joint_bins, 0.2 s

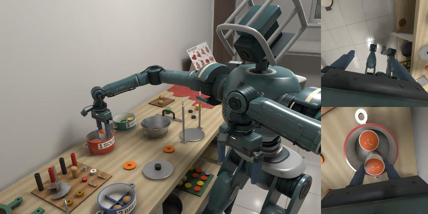R joints 83 76 -94 65 -87 81 -27, 428 -603 885, 0 0 -100, 27 -96 0, 53. L joints 104 49 -79 130 -69 100 -97, 314 161 1061, 0 0 -100, 0 -100 0, 110. Torso joints 380. Base. Camera 808 560 1526, -49 -78 -40, -83 55 -5

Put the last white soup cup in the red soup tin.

120 125 126 124 131 119 127 117 128 128 128 128 128 128 128 255 128 128 128 128
